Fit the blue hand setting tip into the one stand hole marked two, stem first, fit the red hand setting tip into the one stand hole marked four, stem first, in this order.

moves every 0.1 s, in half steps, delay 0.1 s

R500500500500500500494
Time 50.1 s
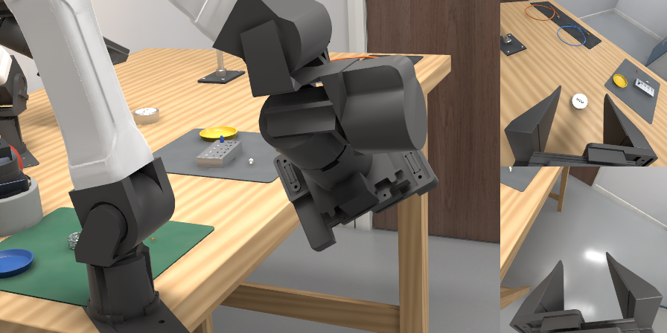C519 R524569450542562566586449493075 L444567602587549505511491401075

R499500504496496497500
R498498510489490494493
R492500521482482488500
R485502534476476485494
R481504545475472483500
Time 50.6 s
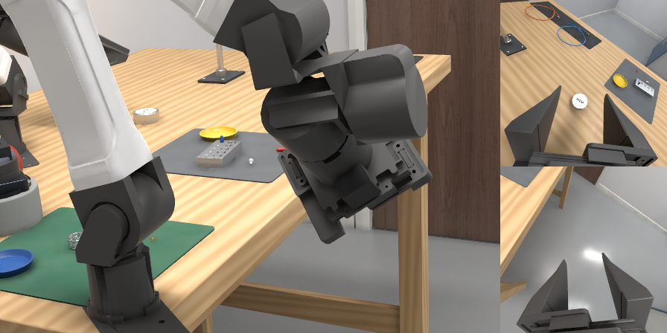C519 R523569452540564565584446502056 L444567602587549505511491401075

R479506555473470482494
R475508564471470482500
R471508572471470482493
R466506577471470482500
R463506582473472482494
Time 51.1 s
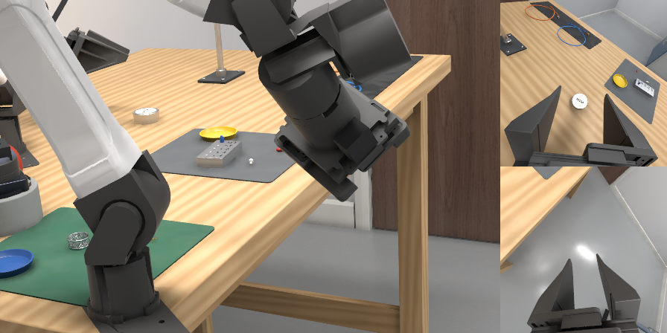C519 R518570465535572560572439532043 L444567602587549505511491401075

R464506589473472482500
R465506593473472482494
R464508597471470482500
R464506599471470482493
R463504603473470480500
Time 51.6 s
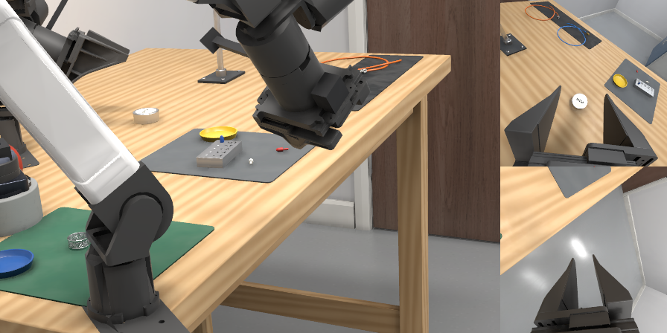C519 R510572484532580551554440559024 L444567602587549505511491401075

R461506604473470480494
R457508606471470482500
R455512603471470484496
R453512601471470484500
R454514599471468482500
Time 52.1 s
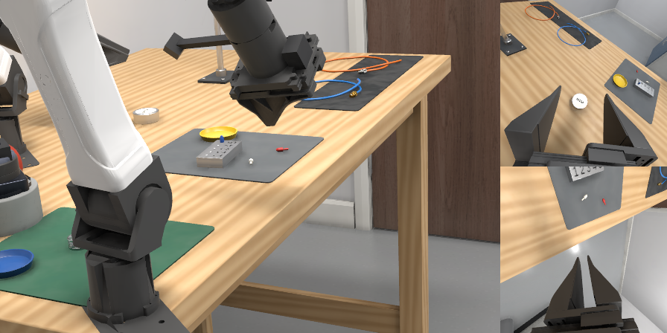C519 R501574506533585541531449580014 L444567602587549505511491401075

R456514595469468482500
R459514592469468482500
R460514590471468482500
R462514586471468482500
R464514580471468484500
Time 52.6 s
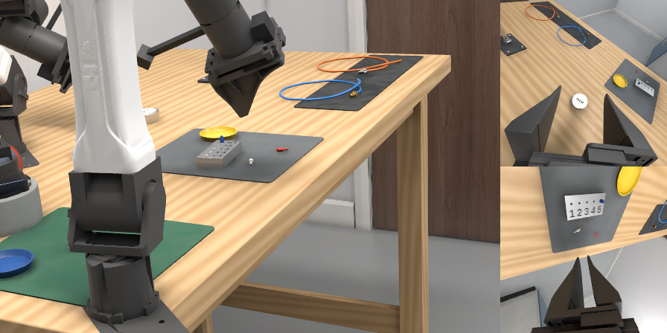C519 R492576526536588531504465594014 L444567602587549505511491401075

R467516575469468484500
R470516567469468482500
R473514562471468482500
R476512550473472484500
R480512539474474485500
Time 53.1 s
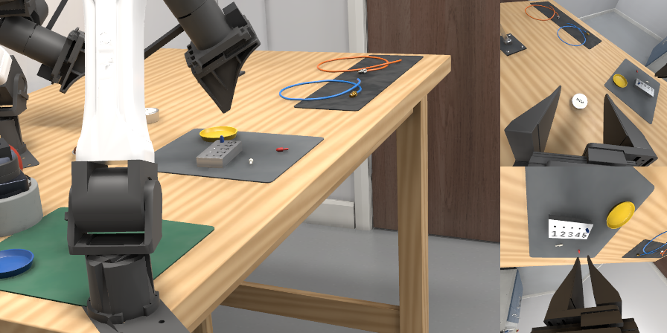C519 R486579541542588521479487597014 L444567602587549505511491401075

R486510528480480488500
R492510519485484491500
R496506511491490494500
hold
hold
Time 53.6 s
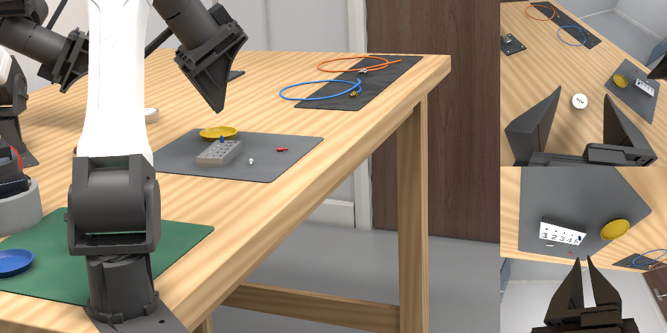C519 R483580546546587517466500594014 L444567602587549505511491401075

hold
R502520498496498501500
R507538497495498503500
R505552497495496503500
R505554495495496503500
R505546495495498503500
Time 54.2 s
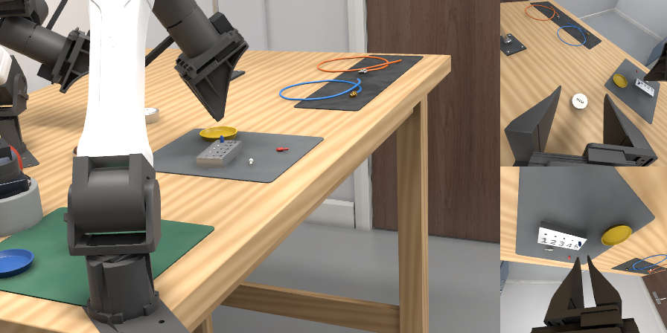C519 R484585546545588516465501594014 L444567602587549505511491401075

R505536497
R502526498
R500518498
hold
R500510498
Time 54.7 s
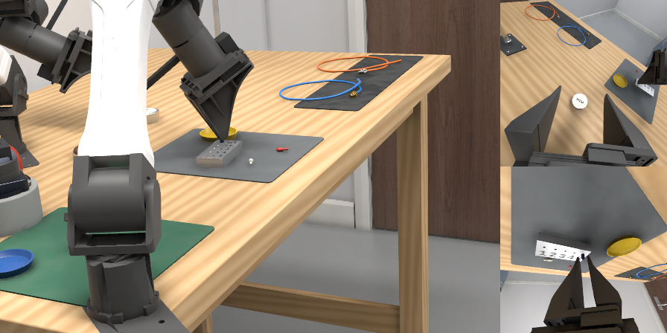C519 R485591546544589515464502593014 L444567602587549505511491401075

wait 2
R498508500
R498508500498500500496
hold
R502506498498500500497
hold
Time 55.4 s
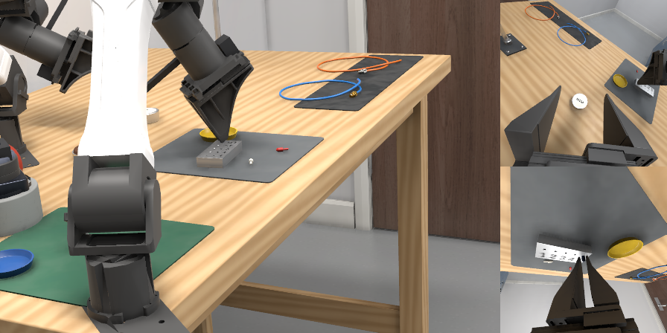C519 R484592546544589515464502593010 L444567602587549505511491401075

R498504500498500500497
hold
hold
R500506498500500500506
R500506500
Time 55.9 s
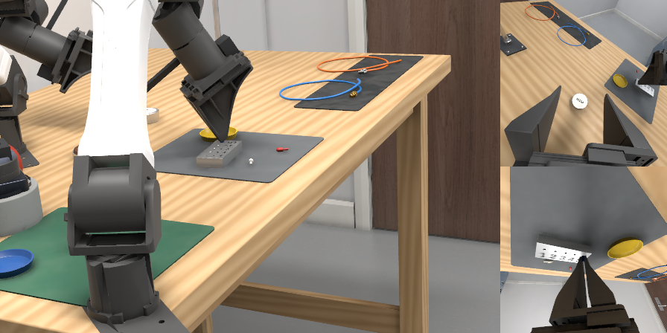C519 R484592546544589514464502593005 L444567602587549505511491401075

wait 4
R500498500
R500490502
R500484502
R502478502
R498480502
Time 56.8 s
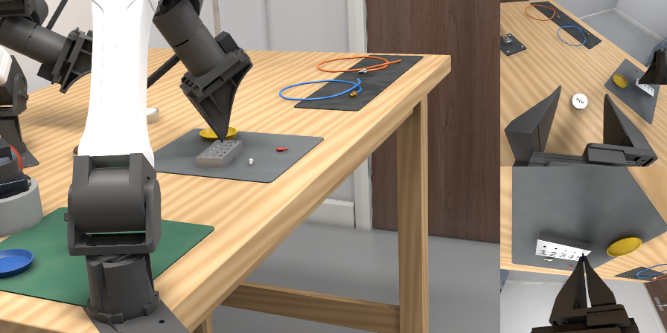C519 R485590546544589514464502593005 L444567602587549505511491401075

R500482500502500500500
R502488500
hold
hold
R495490495
R491488486502500498500
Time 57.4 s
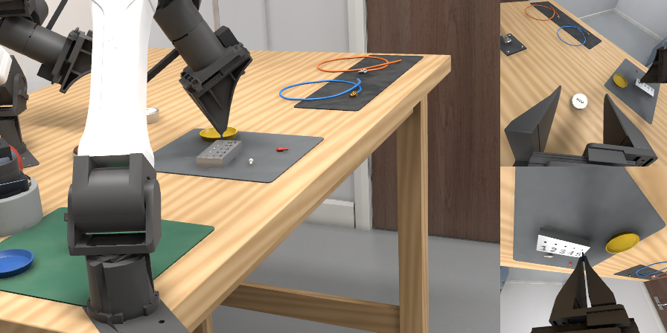C519 R485588546544589514464502593005 L444567602587549505511491401075

R489490471
R485492462500500498500
R485496460
R487498463
R490500469
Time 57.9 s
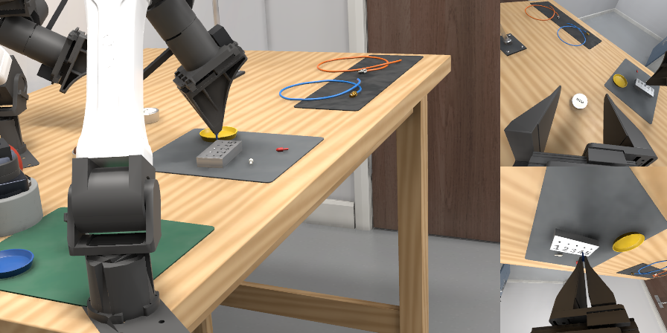C519 R482587540544588515464502593005 L444567602587549505511491401075

R493500476502500498500
R495500485
R496500491
hold
hold
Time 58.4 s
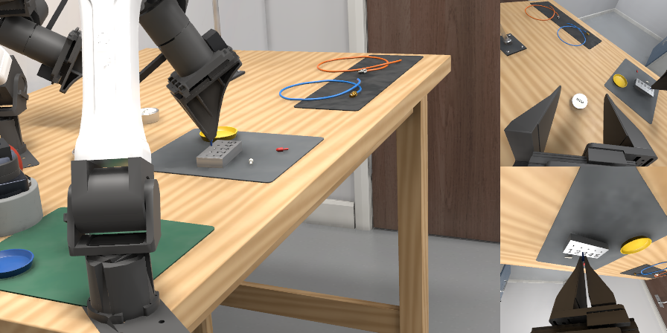C519 R481588536544588515464502593005 L444567602587549505511491401075

hold
R498508498500500498500
R498516498498500498500
R498516498
R500512500500500500500
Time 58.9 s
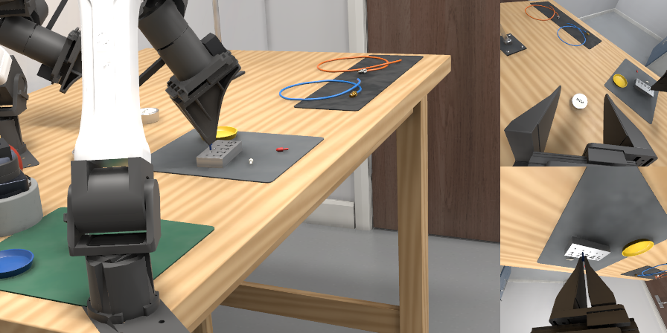C519 R480589535545588515464503593005 L444567602587549505511491401075

hold
R498512498
R496514497
R495516495496500501500
hold
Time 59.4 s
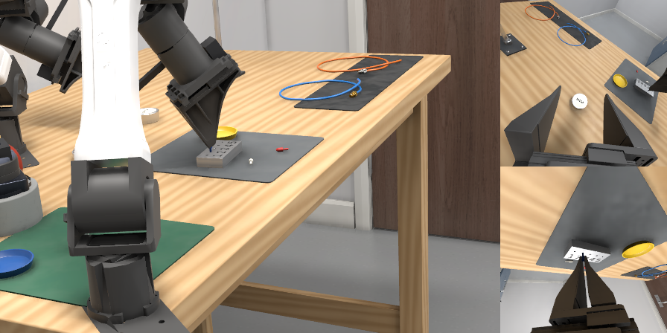C519 R480591535545588515464502593005 L444567602587549505511491401075

hold
hold
R499510494496500501509
R499514494496500499500
R497514495
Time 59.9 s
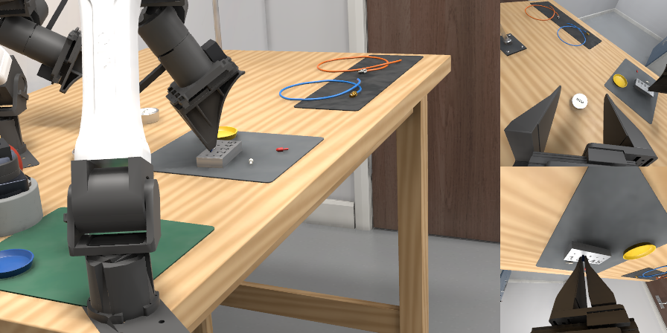C519 R481592535545588515465503593005 L444567602587549505511491401075

R501512494
R501508494498500500500
R498506498498498500510
R498506498498500500508
hold
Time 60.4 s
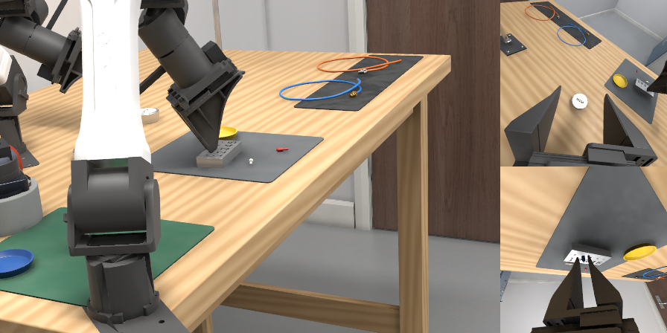C519 R481592535545588515464503593015 L444567602587549505511491401075

hold
hold
R501506496
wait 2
R500494500500500500500
R500484500
R500476502500500498500
R507472504503504496500
R535468509504514489500
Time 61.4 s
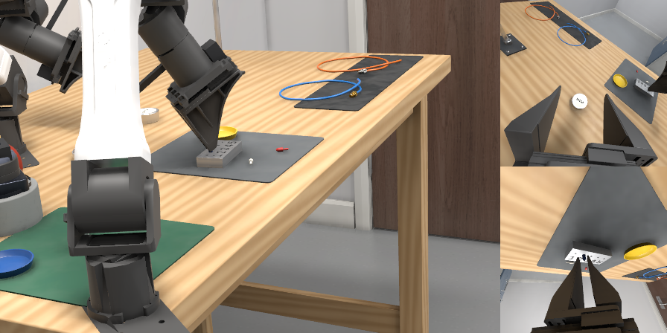C519 R480591535545588514465503593013 L444567602587549505511491401075

R562468514504522480503
R594474521505530475500
R609490524504532472500
R602508522503530474500
R584520519504526478500
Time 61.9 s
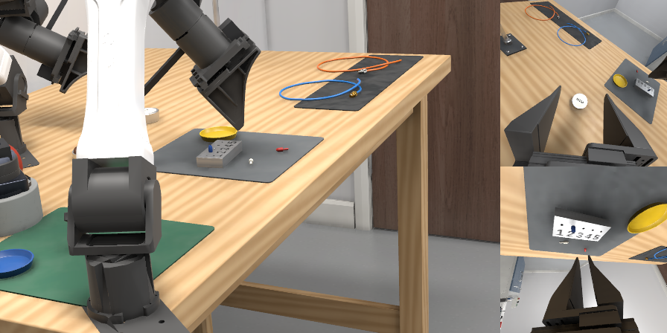C519 R494585538558581509480503598016 L444567602587549505511491401075

R556522513504520482500
R537520509503514486500
R521512506
hold
R505502505502504498500
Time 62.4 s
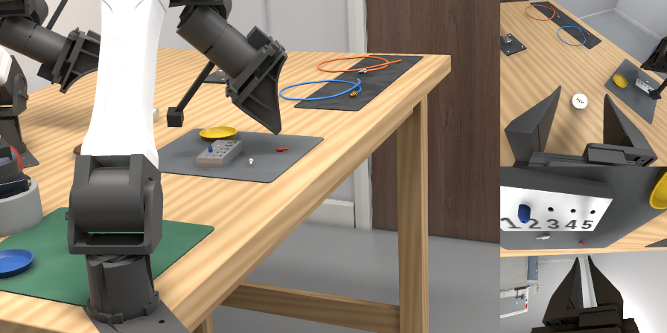C519 R506589541568573502494504600016 L444567601587549505511491401075

R505500505
hold
R504504499
R503522495498502500500
R502540492496502501500
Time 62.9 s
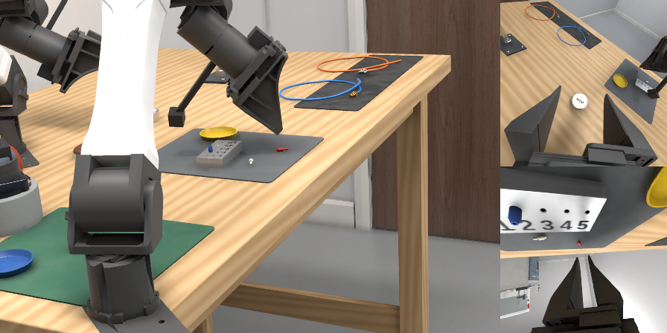C519 R506589542568573502495502600016 L444567602587549505511491401075

R500542490
R502532492
R503520496
R502516498
hold
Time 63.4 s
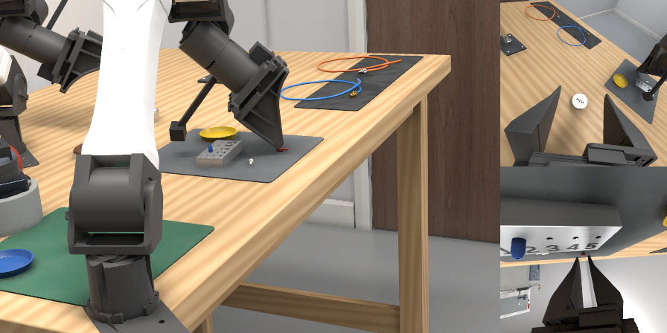C519 R506595541568573500495504600016 L444567602587549505511491401075

R503510496
hold
hold
R503512496
R503514496498500502496
hold
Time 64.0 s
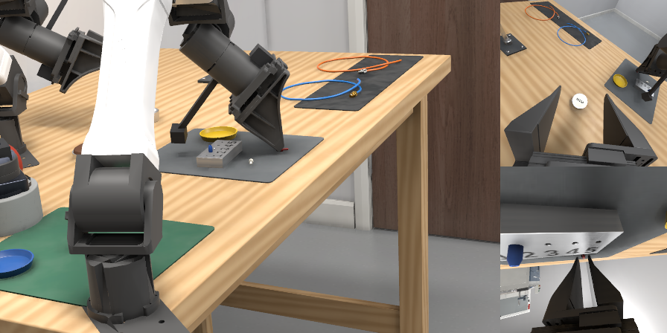C519 R506595541568573500496504600015 L444567602587549505511491401075

R500508498498500502497
R500508498
R500508498498500500497
hold
hold
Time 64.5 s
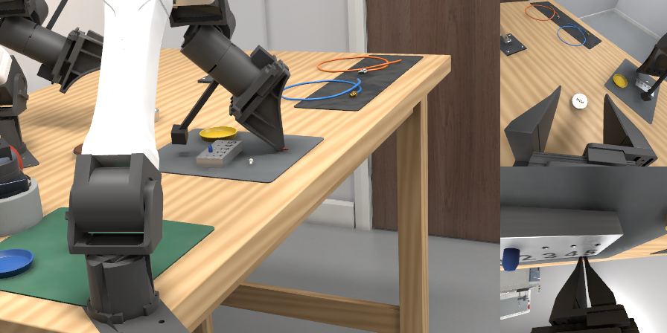C519 R506596541568573501495503600005 L444567602587549505511491401075

hold
R503492496498500502497
R502476498502502502500
R500470502504502509500
R495470503507504516506
R493468505509508526500
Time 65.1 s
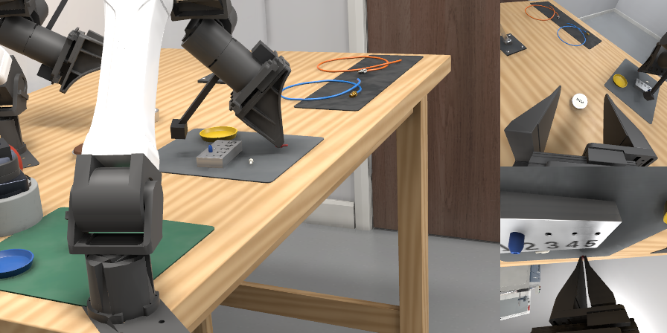C519 R506593540566575500496503600005 L444567602587549505511491401075

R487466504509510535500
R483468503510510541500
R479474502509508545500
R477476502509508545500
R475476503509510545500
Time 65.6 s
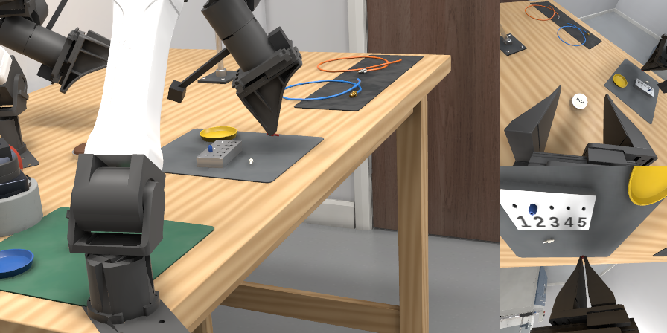C519 R503589541543590501502498600005 L444567602587549505511491401075

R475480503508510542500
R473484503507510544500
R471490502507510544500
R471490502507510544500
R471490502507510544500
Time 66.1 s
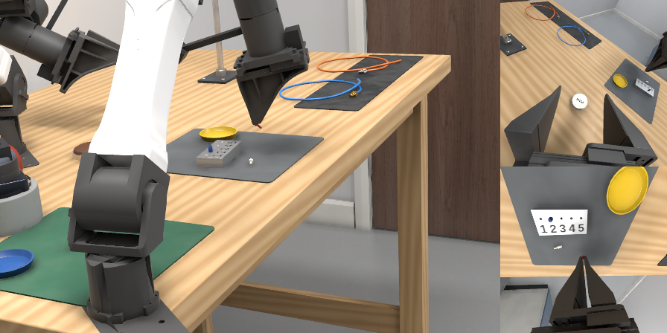C519 R497585541512599505511494599005 L444567602587549505511491401075

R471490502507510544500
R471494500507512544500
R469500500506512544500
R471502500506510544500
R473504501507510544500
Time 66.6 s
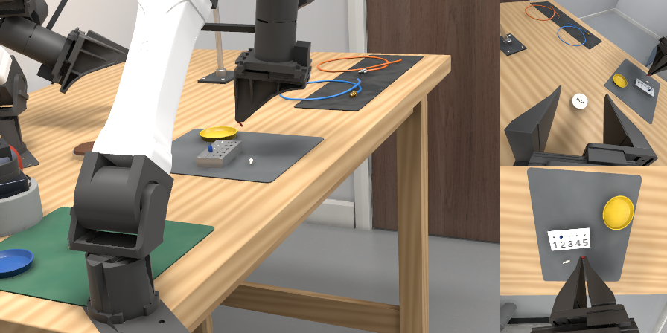C519 R490583541481598510520493598005 L444567602587549505511491401075

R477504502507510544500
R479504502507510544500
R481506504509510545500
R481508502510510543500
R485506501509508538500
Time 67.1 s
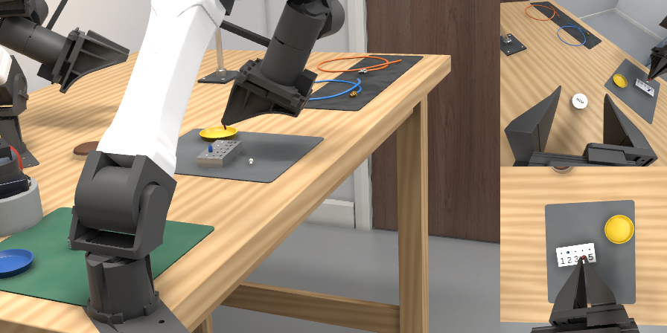C519 R485583542451585518529496596005 L444567602587549505511491401075

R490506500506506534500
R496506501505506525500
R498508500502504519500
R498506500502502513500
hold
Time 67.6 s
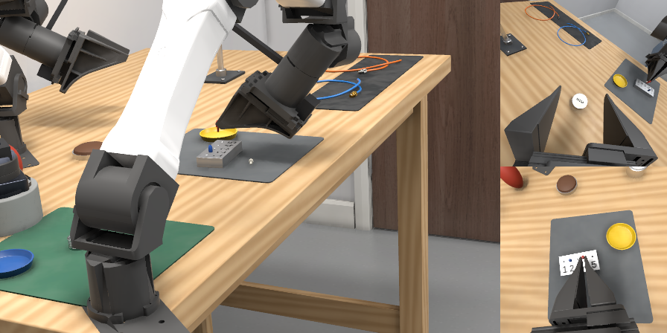C519 R484583542436573524533498594005 L444567602587549505511491401075

hold
hold
R498506502497500495500
R494510501496500491500
R496514501495500487500
R496514501495500487500
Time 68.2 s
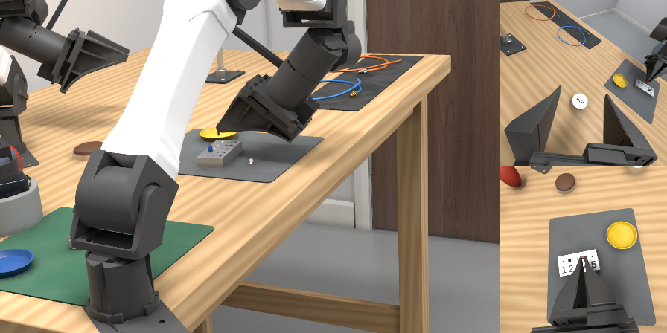C519 R483585542437575523534499594005 L444567601587549505511491401075

R496512501494500491500
R498512500
R498508500
R498504500
hold
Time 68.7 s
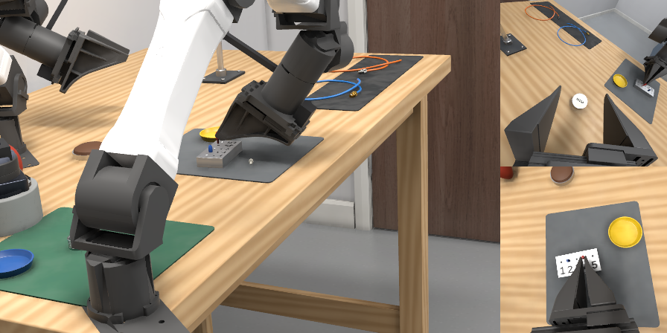C519 R483588542441578521534500594005 L444567602587549505511491401075

hold
R500502502
R501504504
R502508502
R500512500
R498516498496498499500
R501520494494498499500
R501518496
hold
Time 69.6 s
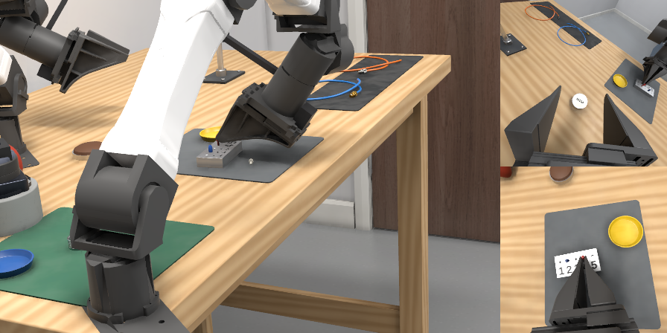C519 R483589542441578520533501594005 L444567602587549505511491401075

R503516496496500497500
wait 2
R499514496496498499509
R498514498
R500514498498500498500
R502514498
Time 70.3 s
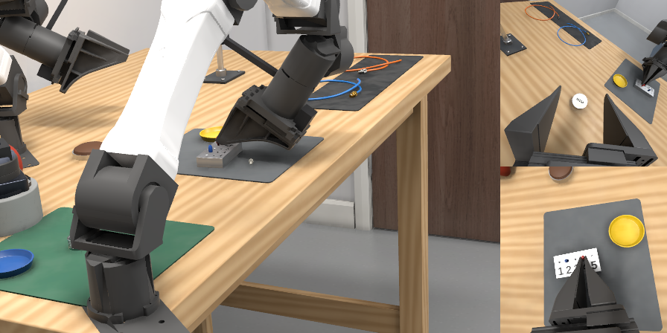C519 R482590542441578520533501594005 L444567602587549505511491401075

R500510498
R496506497498500500510
R500506498498500500508
hold
hold
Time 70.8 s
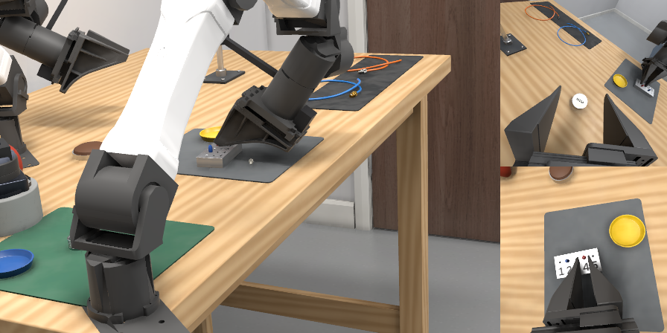C519 R483590542441578520534501594015 L444567602587549505511491401075

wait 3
R500496500500500500500
R500486500
R498478502502500500500
R499470504502500498511
R499444504
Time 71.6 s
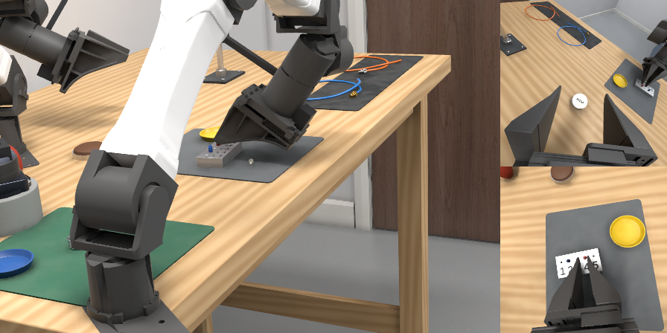C519 R482588542440578520534502594014 L444567602587549505511491401075

R504420503504500499512
R500416502
R498430500502500500500
R500456498
hold
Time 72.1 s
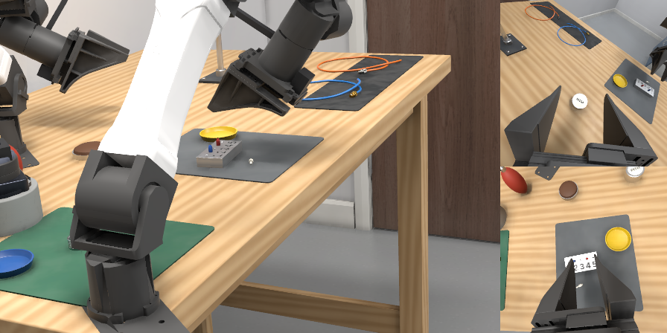C519 R483575542441578521534501594036 L444567602587549505511491401075

hold
hold
hold
hold
hold
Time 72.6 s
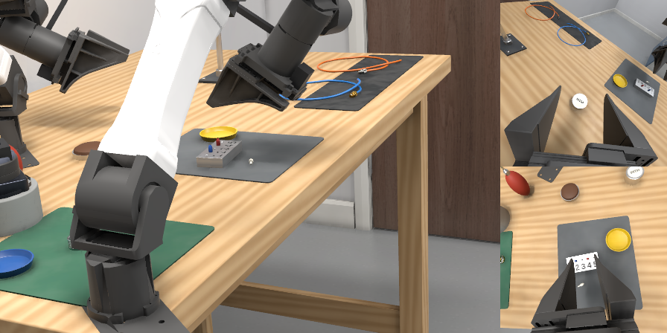C519 R483574542440578520534501594036 L444567602587549505511491401075

hold
hold
hold
hold
hold
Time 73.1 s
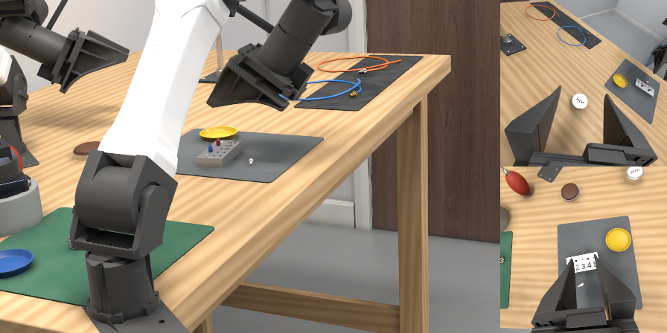C519 R483574542440578520534501594036 L444567602587549505511491401075

done
